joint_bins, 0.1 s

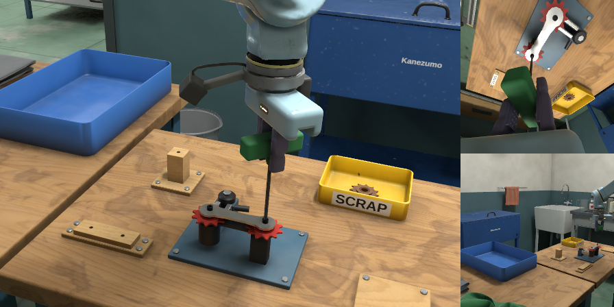R joints 31 32 -4 82 -20 78 -11, 529 -307 970, 0 1 -100, 72 69 0, 21. Torso joints 425. Camera -14 -439 1272, 83 27 -48, 33 -94 4

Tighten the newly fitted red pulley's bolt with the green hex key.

122 129 117 127 135 128 166 0 128
